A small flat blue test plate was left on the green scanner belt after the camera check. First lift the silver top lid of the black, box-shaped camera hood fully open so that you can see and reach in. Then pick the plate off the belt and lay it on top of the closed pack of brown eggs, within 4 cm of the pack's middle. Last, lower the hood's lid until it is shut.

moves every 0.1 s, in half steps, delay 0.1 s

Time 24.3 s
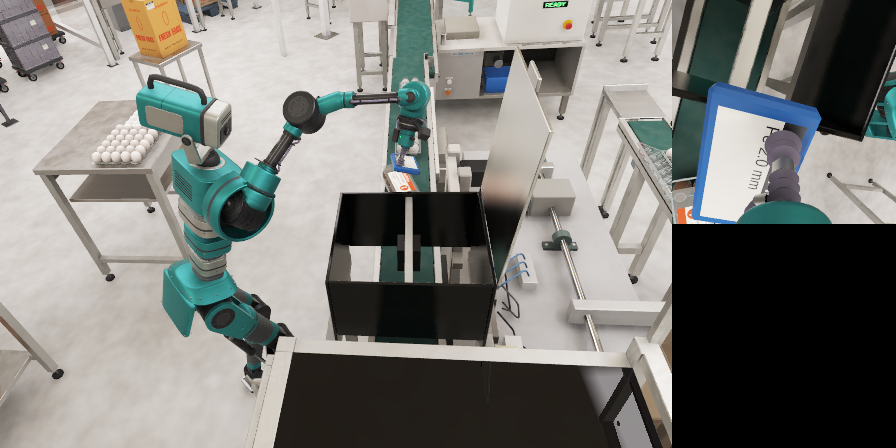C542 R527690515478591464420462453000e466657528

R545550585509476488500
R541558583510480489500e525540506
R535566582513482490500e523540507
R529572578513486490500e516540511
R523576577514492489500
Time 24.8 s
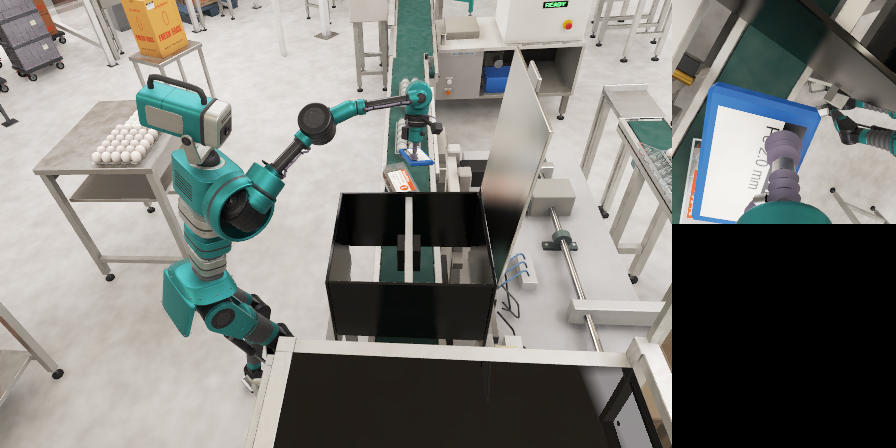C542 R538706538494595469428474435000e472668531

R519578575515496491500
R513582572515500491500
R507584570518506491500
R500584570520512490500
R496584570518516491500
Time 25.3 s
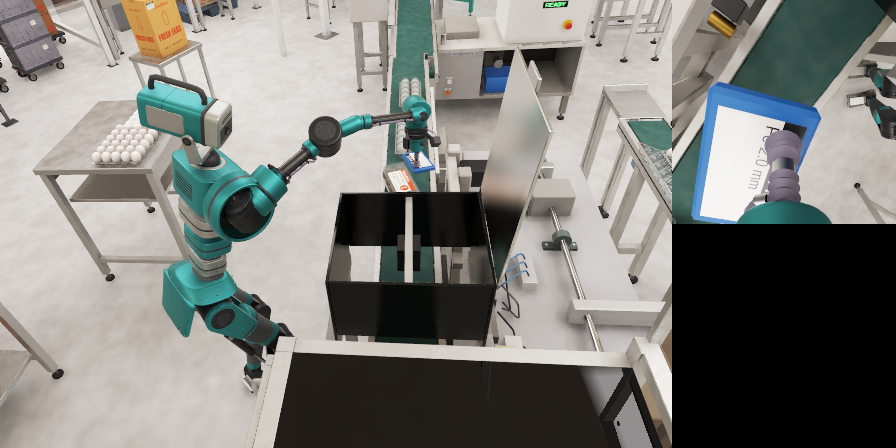C542 R541727558501599483426490433000e474681535

R489584570518520491500
R484582570519524493500
R475576571519528493500
R468574575517528494500
R463564578517526494500e478532525
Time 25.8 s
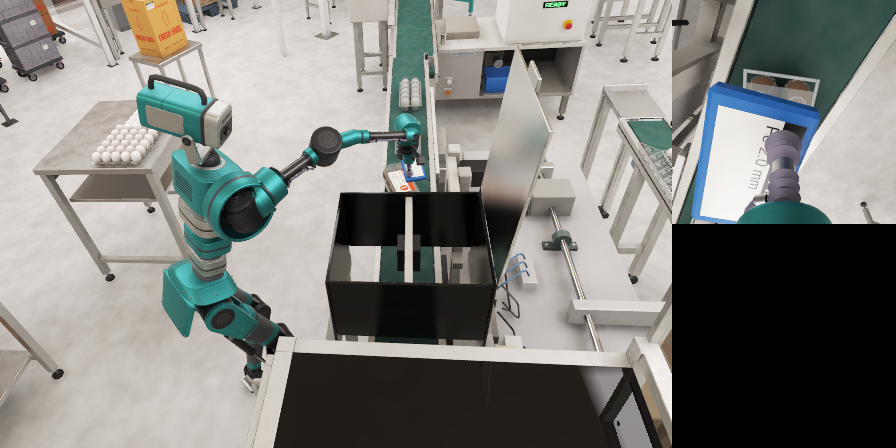C542 R536749577506600499413505451000e471692542

R461554579517522494500e476528522
R466536567516516495500e477520521
R474524551511512496500e482514516
R488510526
R495502508
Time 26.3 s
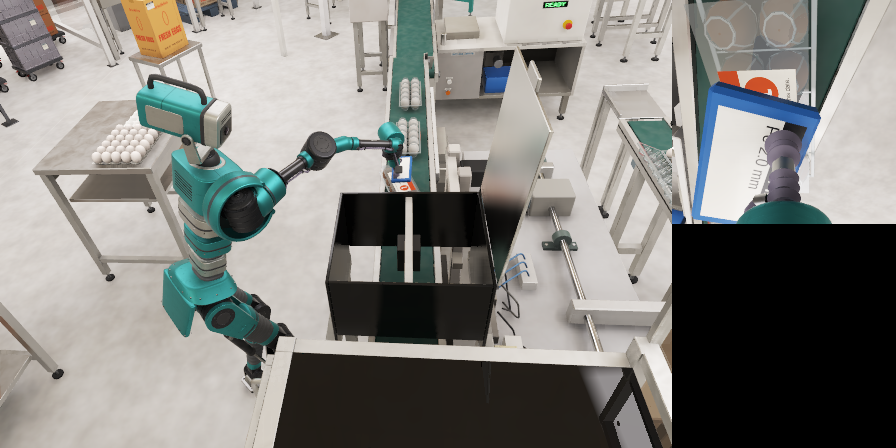C542 R527760595512599510407514467000e466697547

hold
hold
R500514500499504503500
R497528499499508503500
R497538499499508503500
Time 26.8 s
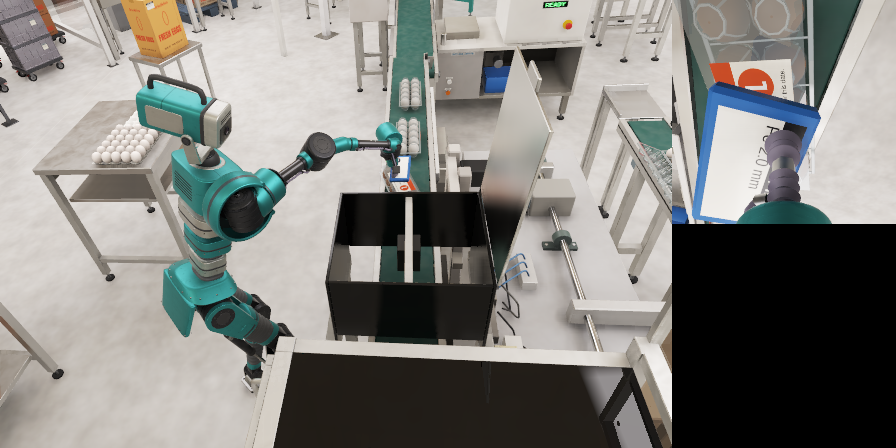C542 R527761595511599510406514468000e467699546

R496538500499506503500
R499534498
R500522500
R500514500
R498510501500500500530
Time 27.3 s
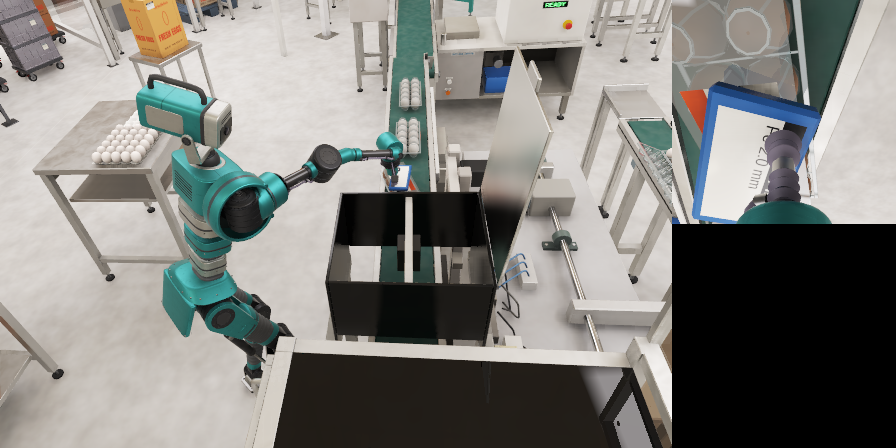C542 R526770595510599509405512472000e469707543

hold
R500510500
hold
R502500499
hold
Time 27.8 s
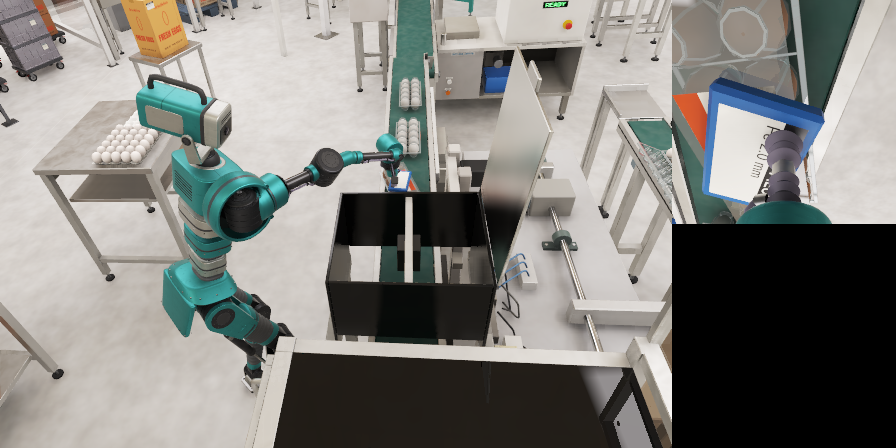C542 R526772595510599509405512472040e470709542

hold
R500484500
R500468496
R506454480492500498500
R517448459484498496500
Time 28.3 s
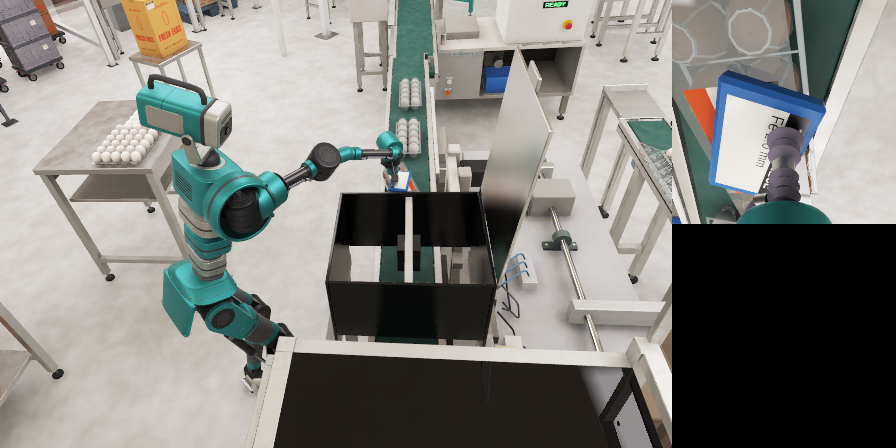C542 R526767594510599509405512472040e467701546

R532454434475496494500
R541462417468496494500
R545462412463496492500
R545456412463496492500e518484480
R543450416463496489500e516480483
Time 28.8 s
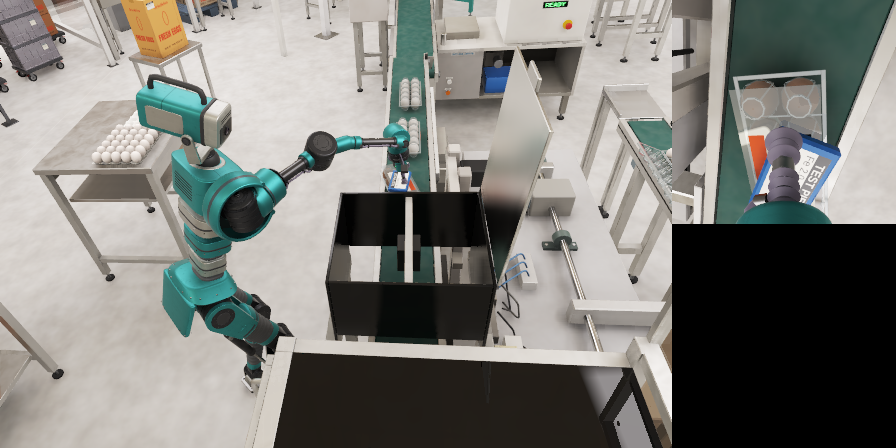C542 R536755574517597482407509466040e469695544

R540444420463496489500
R537438422463496489500
R535434423463496489500
R533430426465496488500
R533428431465496488500
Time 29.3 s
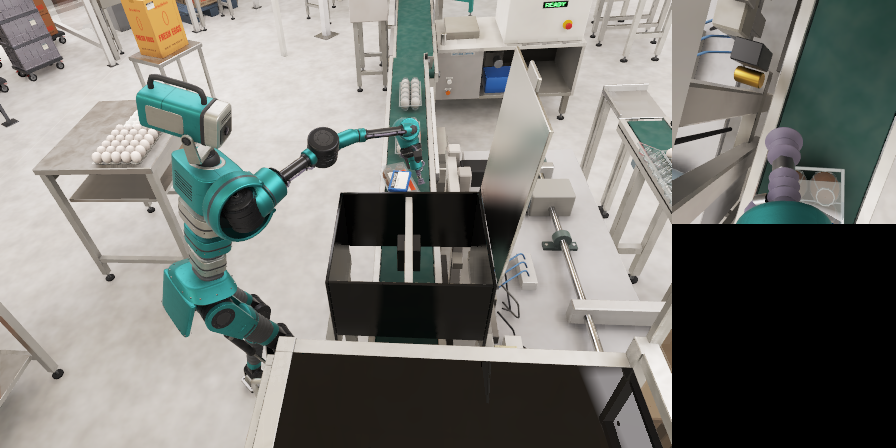C542 R547738552527583452409506459040e471689541

R531424435465494488500
R530422433464494487500
R526422435464494487500
R526422435464494487500
R527426432464494487500
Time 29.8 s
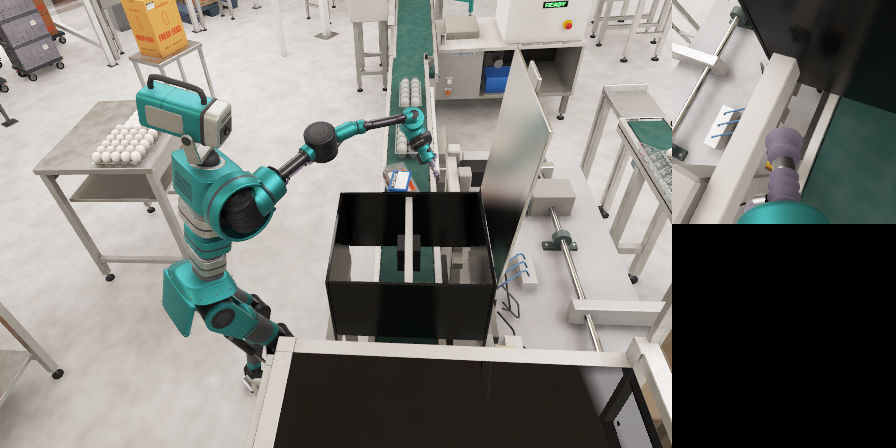C542 R555717533539560430412502453040e470685541

R524428432465492488500e494484501
R522430428465492488500
R522434424467492487500
R521442419465490488500
R518442417465488488500
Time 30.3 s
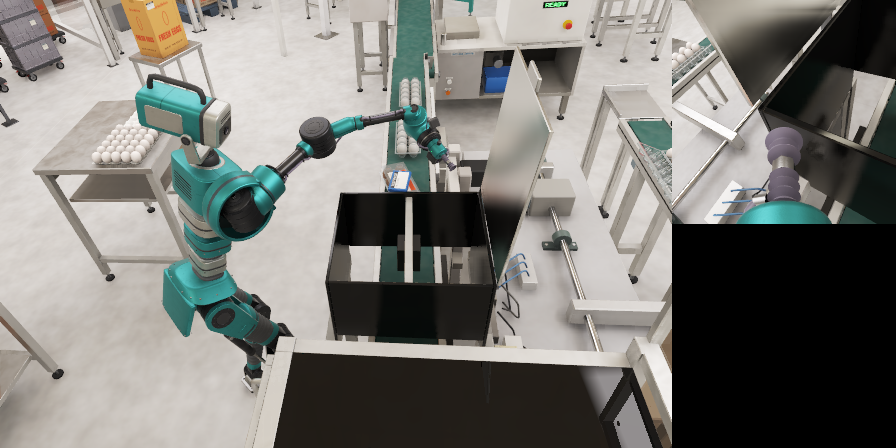C542 R562698513549529418415496447040e468682542

R513446413465488488500
R509448410466486490500
R506448413467484492500
R499448414467484492500
R494450417466482495500
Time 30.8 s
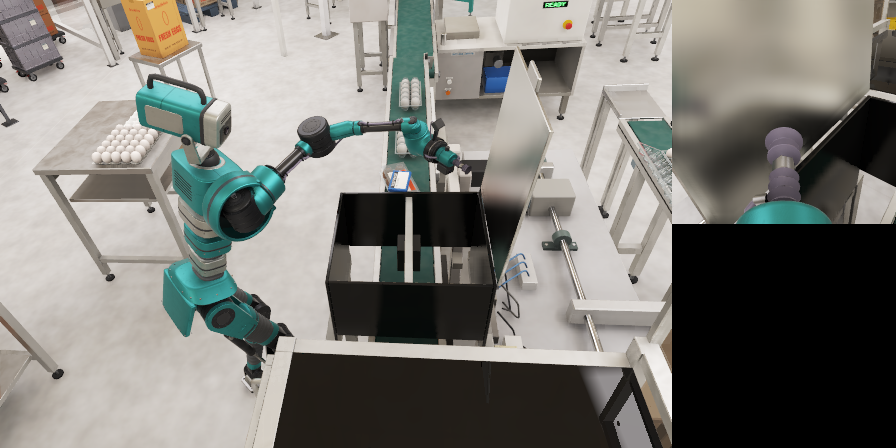C542 R565682489561498421422485440040e468682542

R495448421467480496500
R493446430471478499500
R491446438472474500500
R490444448475472501500
R492444456476470503500e519492477
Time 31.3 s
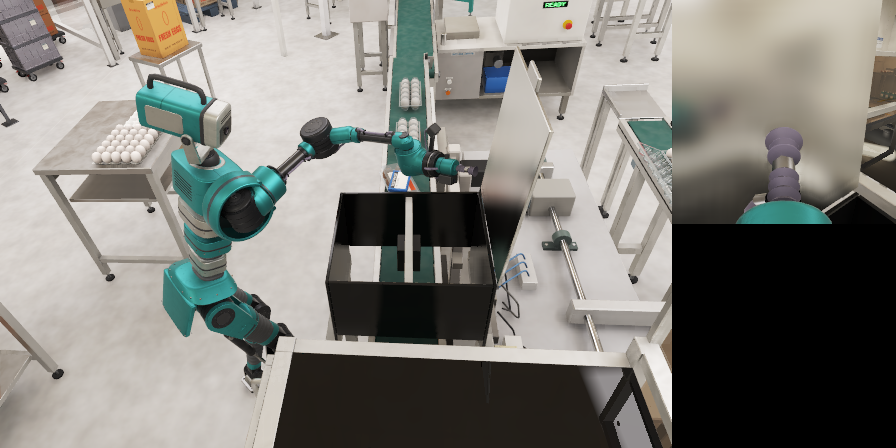C542 R563668469576477439435467431040e471681538

R494442466478470506500e518484473
R497442476480470510500
R499436482483468510500
R502436487484468512500
R506434491484470517500
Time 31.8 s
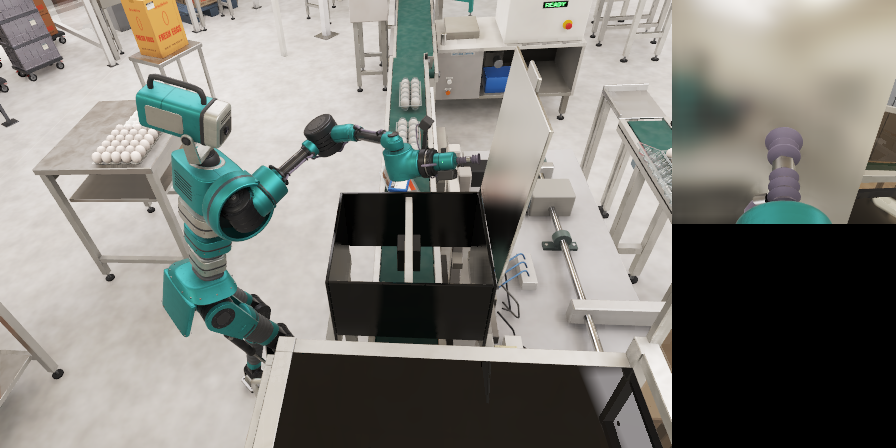C542 R562651461591474468459450424040e475670528

R509436495485472521500
R512438493484476524500
R516444492483482526500
R525456492485490530500
R533468492485498530460
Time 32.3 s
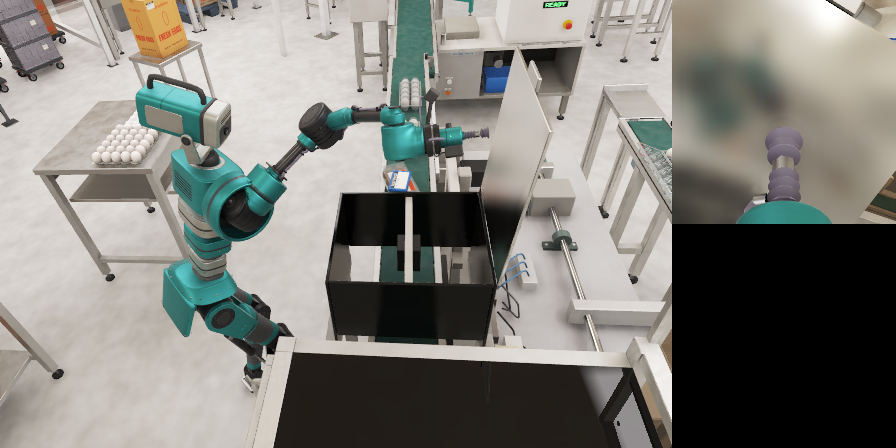C542 R565635459599493492489433427040e475656512

R543484493487502522500
R548496494493504511500
R545502496496504505500
R538502498
R527502498
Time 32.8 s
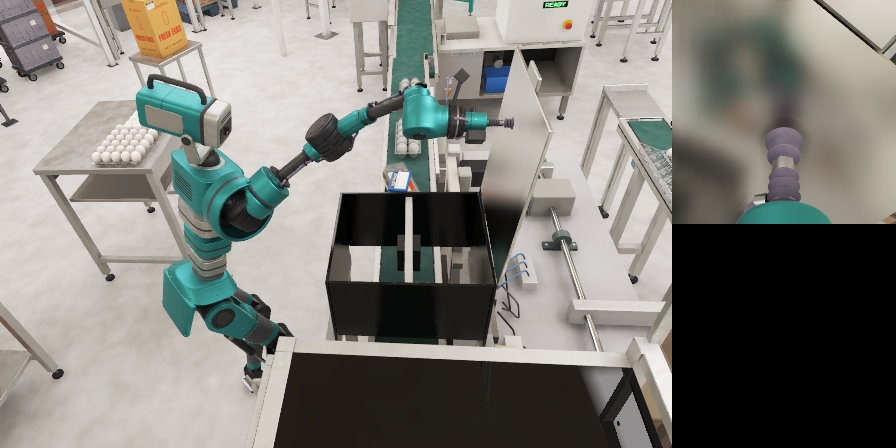C542 R577632457599507490499426432000e481659498

R518502499
hold
hold
hold
R482498501500498493500
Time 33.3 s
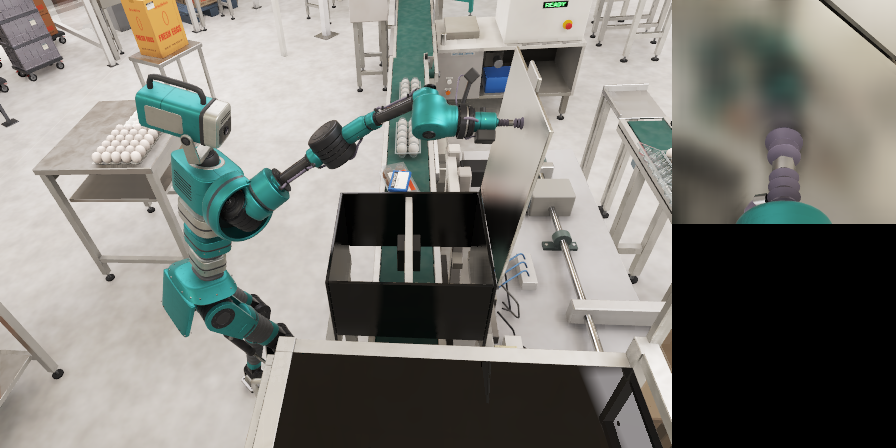C542 R580632457599507490498426432000e482660496

R458498504501498486500
R428500508501500478500
R408506511502500476500
R404512511503500475500
R406518510504498472500
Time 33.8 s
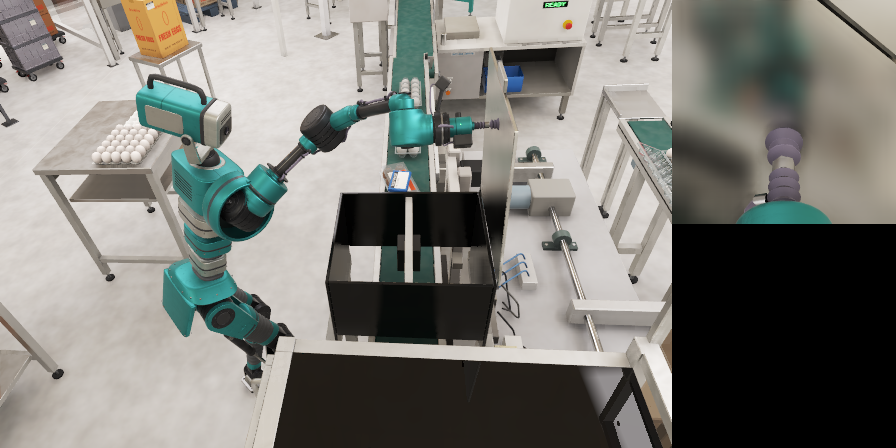C542 R563632459599489490485428432000e472656518

R410524510506498471500
R412530509505498469500
R418534507506496468500
R425536508507494470500
R435538504506492475500
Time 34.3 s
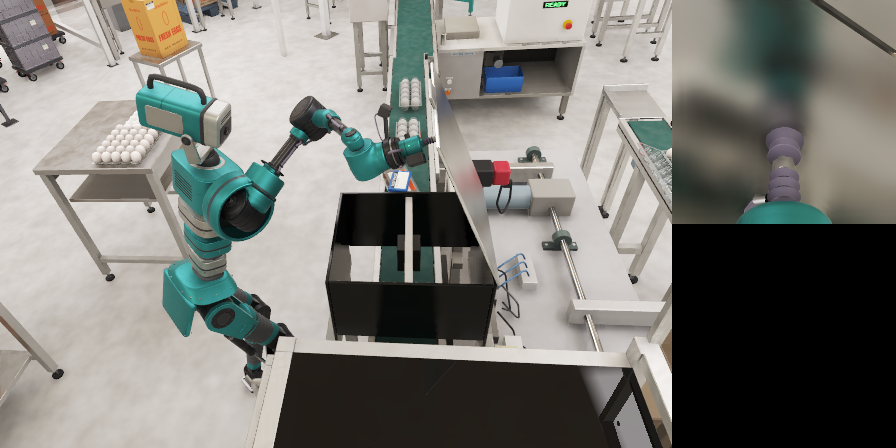C542 R539640462591460491466439428000e467661531

R442536505507492481500
R453534503508492490500
R457532503508492498530e488488503
R455530504511488503500e483482503
R452526506513484506500
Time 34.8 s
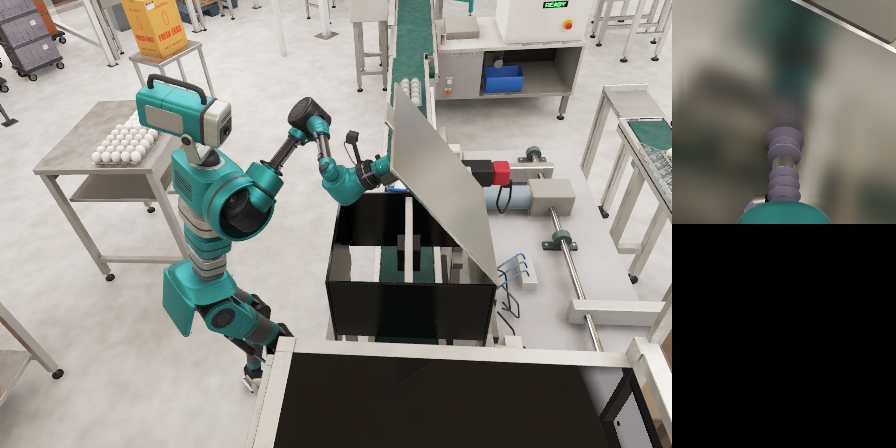C542 R524649464586449493464448423000e464662535

R453514507515482514500
R454506509517480525500
R454502509518482529500
R456502508516482530500
R454504509515482528500
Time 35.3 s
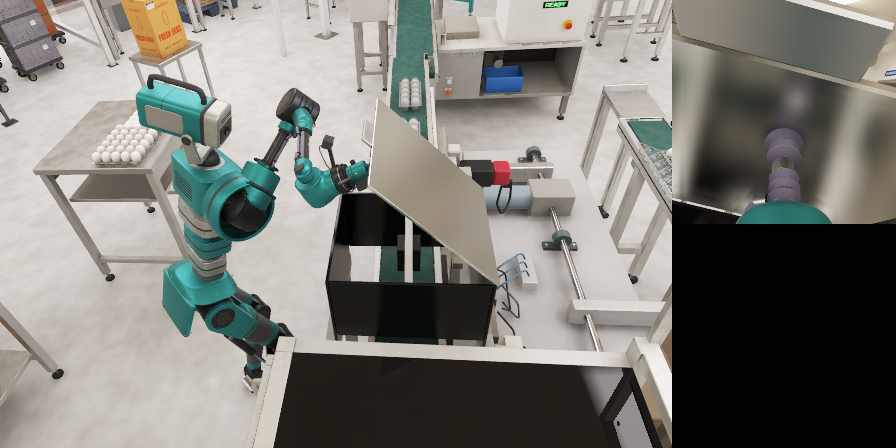C542 R511653466594466501486457411040e456652534

R451508508515484528500
R450510509514484531500
R451514511512484532500
R455522511508486533500
R459530509506488534500
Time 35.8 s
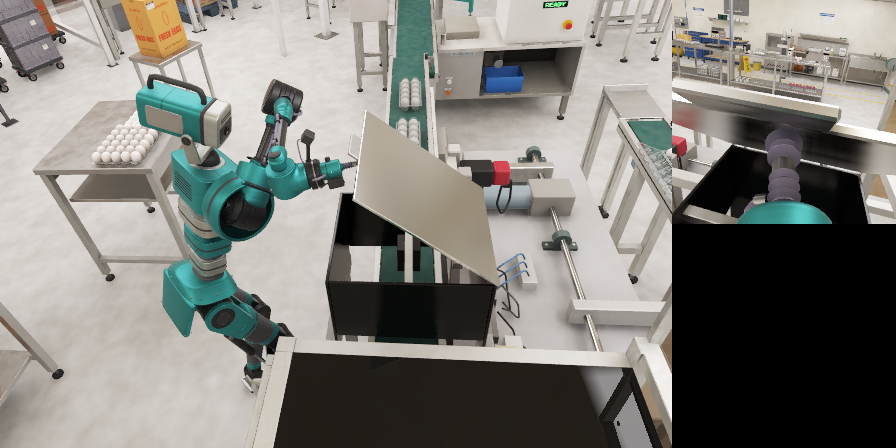C542 R497656469599494513511468406040e448646531

R461538509506488534500e488486488
R461542509506488534500
R462546507505488535500
R467552504506488534500
R471558501507488535500
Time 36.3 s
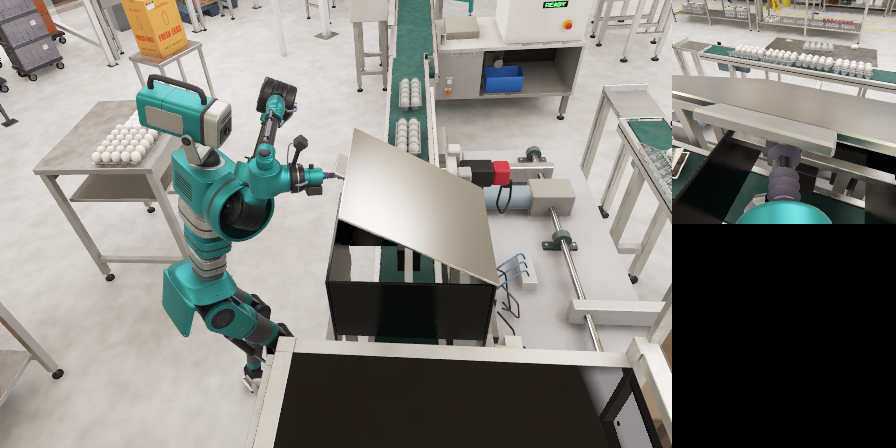C542 R486667471594524524529480407040e448643528

R469560500507488535500
R471566499506488534500e523492468
R473572498504486533500e513486464
R475580497498482532500e523492460
R476586496495480531500e541504459
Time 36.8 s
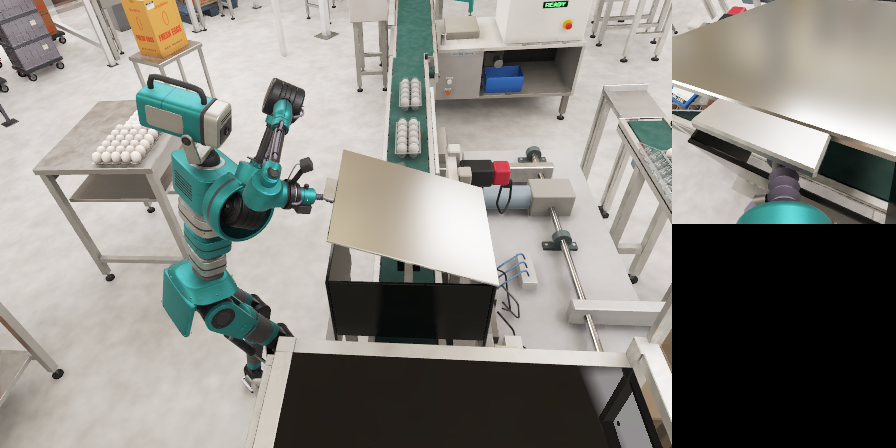C542 R478686471578550537545497411040e454641518

R481588495494480529500e550512458
R485586495494482525500
R491576496495486519500
R493564497495490515500
R496550498497494511500
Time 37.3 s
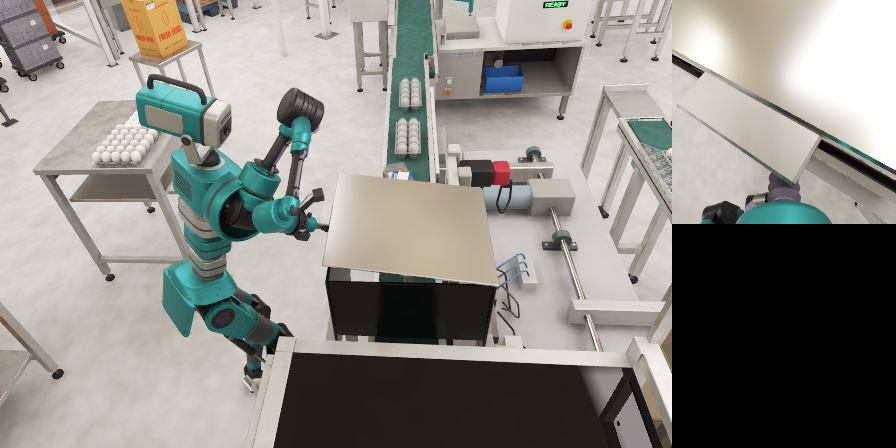C542 R473706470560566545558504418040e465644509

R499538498498498508500
R501528497499498505500
R502522499
R503518498499498503500
R503514498
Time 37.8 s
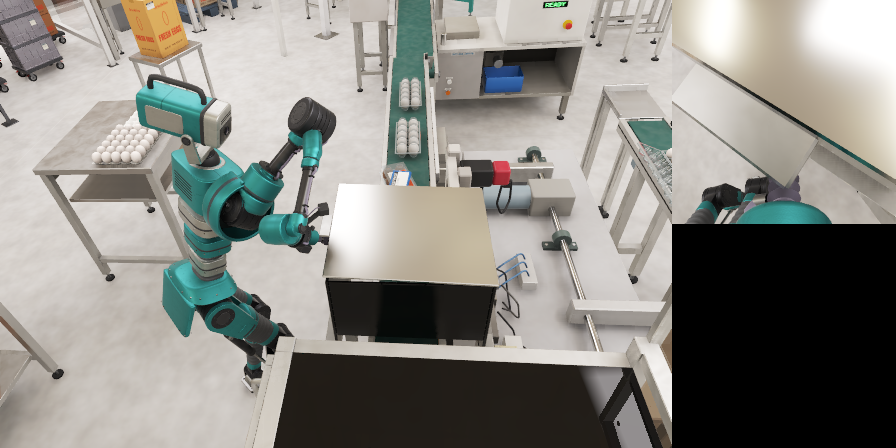C542 R472717470554571546560507420040e471648504

R503512498
R503512498499500503500
R503510498
R503510498
R502508496
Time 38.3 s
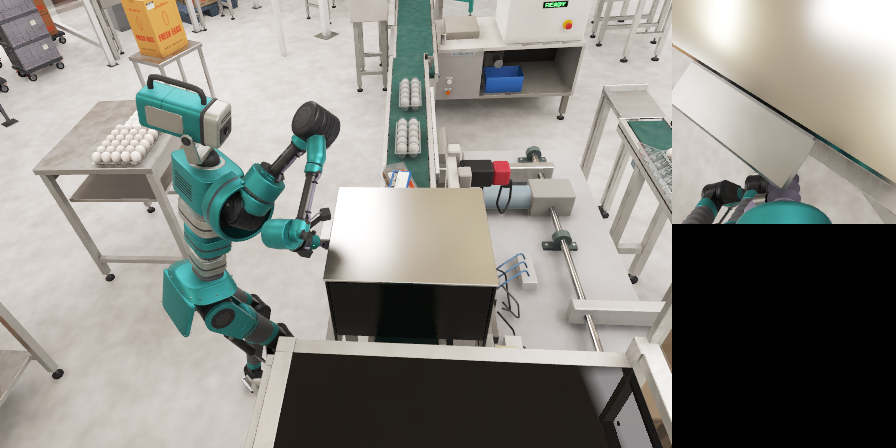C542 R472720470552572546560507420040e473650502

R500506488
R491498473
R479486457
R466466451
R458446450
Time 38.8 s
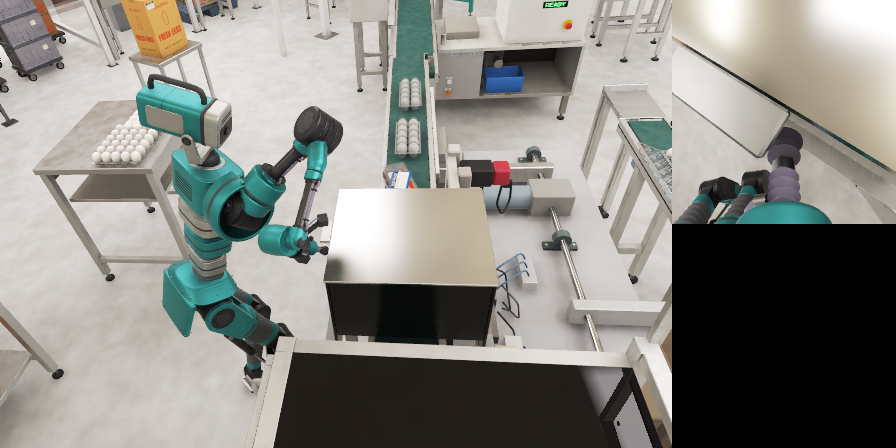C542 R469719463552572546560507421040e473648493

R463430450
R472422449
R482432459
R488450472
R493474485500500500500
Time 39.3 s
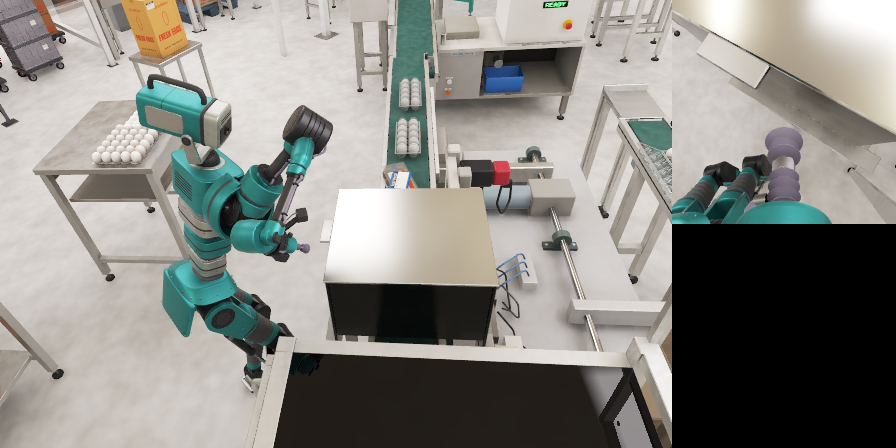C542 R460701450552572546560507421040e467643487

hold
hold
hold
hold
hold
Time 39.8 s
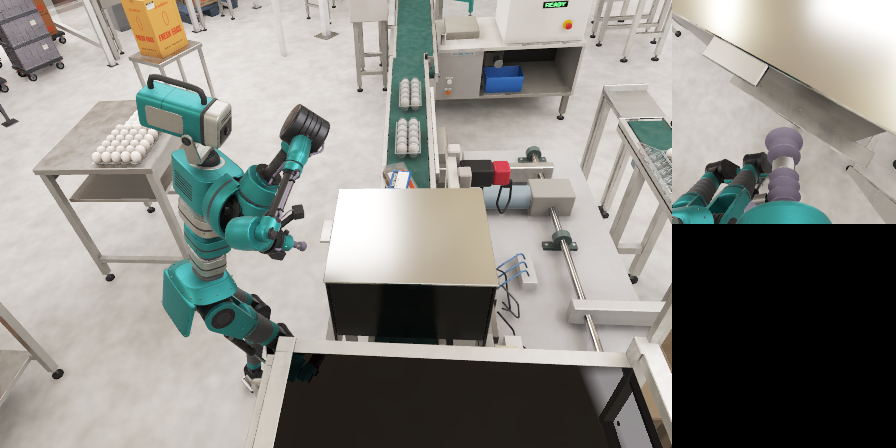C542 R460699449552572546560507420040e467643487

hold
hold
hold
hold
hold
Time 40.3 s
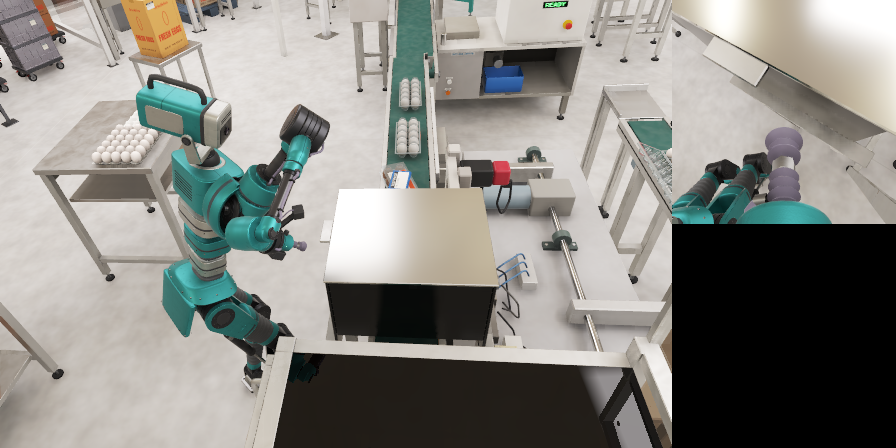C542 R460699449552572546560507420040e467643487

done
